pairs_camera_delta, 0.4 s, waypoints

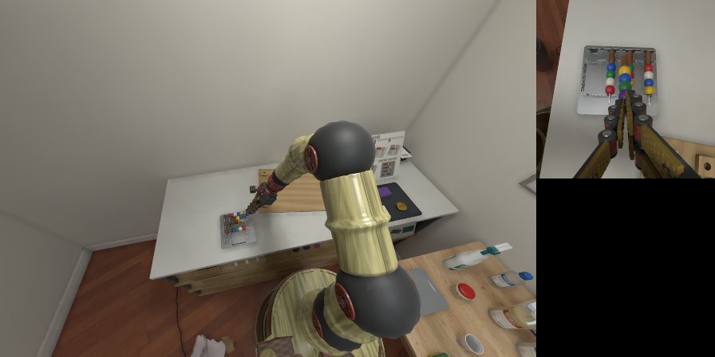R -82 159 885, -51 61 61, -26 -78 57, 1. Base. Head -11 51. Camera 1746, 0 -63 -77

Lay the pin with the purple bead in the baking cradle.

position x=-5 y=+94 z=-1 rotation rx=-6.4 ry=-11.8 rz=+12.0 grip=-1 | base forward=+0 left=+0 turn_left=+0.0
